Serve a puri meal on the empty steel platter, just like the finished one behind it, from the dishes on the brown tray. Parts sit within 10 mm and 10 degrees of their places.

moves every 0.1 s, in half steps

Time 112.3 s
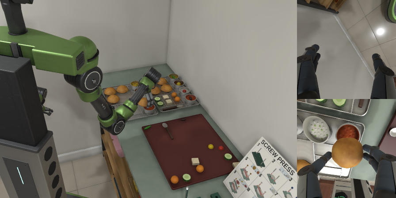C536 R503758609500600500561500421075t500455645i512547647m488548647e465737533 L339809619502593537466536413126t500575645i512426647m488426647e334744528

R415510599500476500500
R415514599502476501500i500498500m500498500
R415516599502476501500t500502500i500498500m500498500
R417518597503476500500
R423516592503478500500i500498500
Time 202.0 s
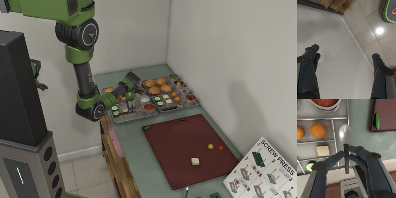C536 R483763591506598484537482409008t500487645i512513646m488512647e444696509 L339761619503593537466536413126t500575645i512426647m488426647e334696528

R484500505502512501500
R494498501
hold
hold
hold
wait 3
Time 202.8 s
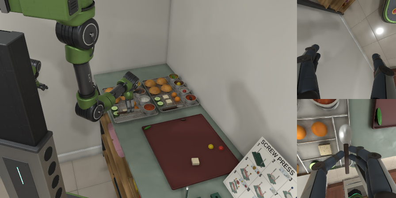C536 R482763592505599484534483407008t500487645i512513646m488512647e444696509 L339761619503593537466536413126t500575645i512426647m488426647e334696528

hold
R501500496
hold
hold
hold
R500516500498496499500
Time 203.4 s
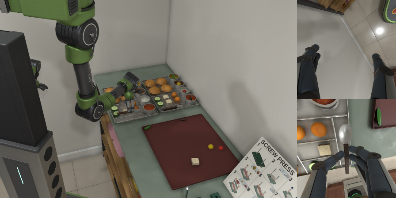C536 R482763591505599484534483407008t500487645i512513646m488512647e444696509 L339761619503593537466536413126t500575645i512426647m488426647e334696528

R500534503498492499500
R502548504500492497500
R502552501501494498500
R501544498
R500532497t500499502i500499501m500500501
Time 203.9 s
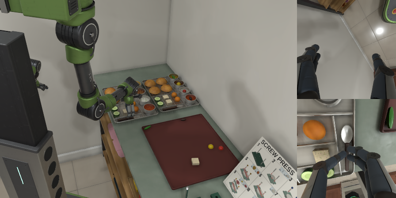C536 R483773592507598484538482409000t500491643i512510645m488508645e445696511 L339761619503593537466536413126t500575645i512426647m488426647e334696528

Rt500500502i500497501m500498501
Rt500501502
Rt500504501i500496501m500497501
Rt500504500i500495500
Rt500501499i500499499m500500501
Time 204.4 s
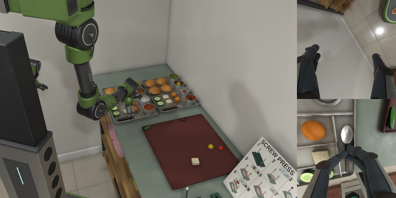C536 R483773592507598484538482409000t500494646i512509647m488506647e445696511 L339761619503593537466536413126t500575645i512426647m488426647e334696528

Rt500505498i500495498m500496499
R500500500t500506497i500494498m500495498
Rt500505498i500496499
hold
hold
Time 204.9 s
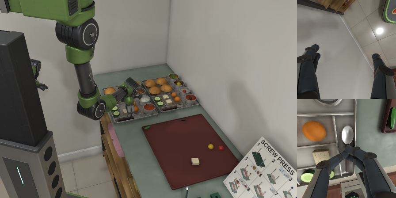C536 R483773592507598484538482409000t500496644i512505646m488505646e445696511 L339761619503593537466536413126t500575645i512426647m488426647e334696528

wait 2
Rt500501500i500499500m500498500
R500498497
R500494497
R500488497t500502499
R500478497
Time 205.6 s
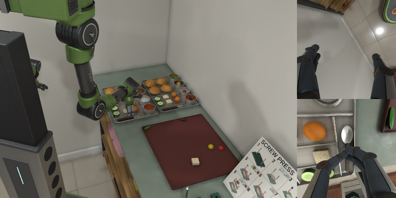C536 R483772592507598484538482409000t500496645i512506646m488505647e445696511 L339761619503593537466536413126t500575645i512426647m488426647e334696528

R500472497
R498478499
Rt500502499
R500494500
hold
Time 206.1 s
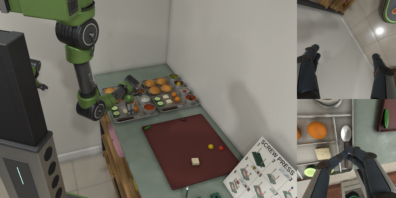C536 R483769592507598484538482409000t500496645i512506646m488505647e445696510 L339761619503593537466536413126t500575645i512426647m488426647e334696528

R501498498
hold
R501492496t500499500i500501500m500501500
R506476492t500488502i500511501m500511501
R517460480501502498500t500477501i500518500m500517500
R536450462503504500500t500477500i500521500m500523500
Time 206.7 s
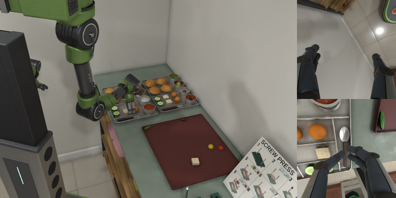C536 R484765591507598484537483409012t500485646i512514647m488513647e444696509 L339761619503593537466536413126t500575645i512426647m488426647e334696528

R558450443503506500500t500483500i500517500m500518500
R577458425506508499500t500491500i500511500m500512500
R589472412506510499500t500496500
R595484407506510499500
R597494405504510498500
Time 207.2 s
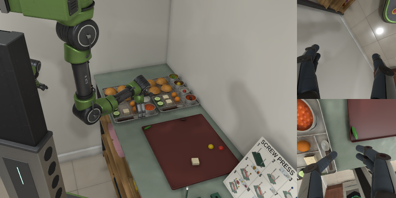C536 R500758576506599488532487406046t500468646i512531647m488531647e441696505 L339761619503593537466536413126t500575645i512426647m488426647e334696528

R597498405504510498500
R597500405505510496500
R597500405505510496500
R595500404505508496500
R595500404504508498500
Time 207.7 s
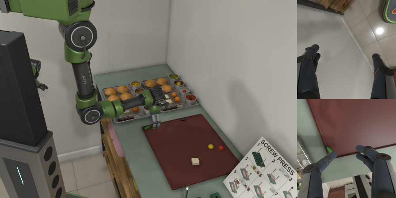C536 R521758556507599492525491404047t500468646i512531647m488532647e444696506 L339761619503593537466536413126t500575645i512426647m488426647e334696528

R597498405504510498500
R597498405504510498500
R597500405505510496500
R597502405505510496500
R597506405505510496500
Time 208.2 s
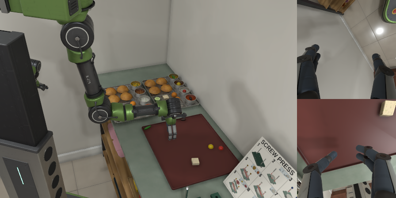C536 R543758535508600496518495402047t500468646i512531647m488532647e456695507 L339761619503593537466536413126t500575645i512426647m488426647e334696528

R595510404505510496500
R595512404505510496500
R594514405505510496500
R588512413505508496500
R575508424504506498500
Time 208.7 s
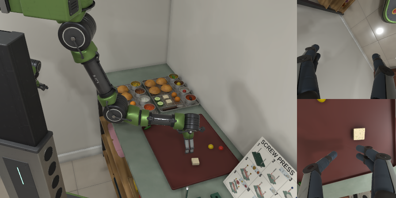C536 R564761515509600500511499401047t500468646i512531647m488532647e475690503 L339761619503593537466536413126t500575645i512426647m488426647e334696528

R557502441502506497500
R539500459
R521498476
hold
hold
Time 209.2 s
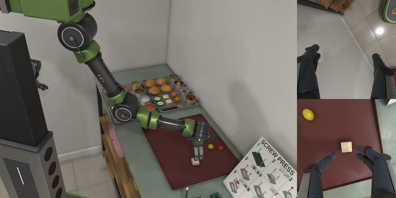C536 R573762507510599501508500400047t500468646i512531647m488532647e485685499 L339761619502593537466536413126t500575645i512426647m488426647e334696528

R498498499
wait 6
R496498499
hold
R496498499
hold
hold
R498516499502500501500
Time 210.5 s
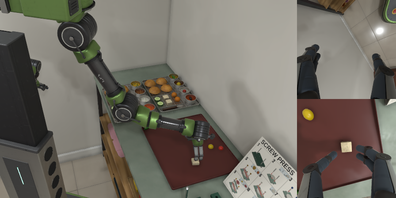C536 R572762507510599501508500400047t500468646i512531647m488532647e485685499 L339761619502593537466536413126t500575645i512426647m488426647e334696528

R498536499
R498554499
R498558499
R498548499
R497532498
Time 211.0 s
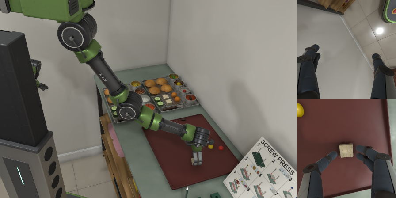C536 R572772507510600501508500400047t500468646i512531647m488532647e490683499 L339761619502593537466536413126t500575645i512426647m488426647e334696528

R497514498
hold
hold
R498498499
hold
hold
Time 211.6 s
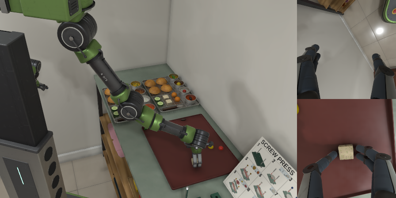C536 R572774507510600501508500400047t500468646i512531647m488532647e491682499 L339761619502593537466536413126t500575645i512426647m488426647e334696528

hold
hold
Rt500506500i500495500m500494500
hold
Rt500506500i500495500m500494500
Rt500506500i500495500m500494500
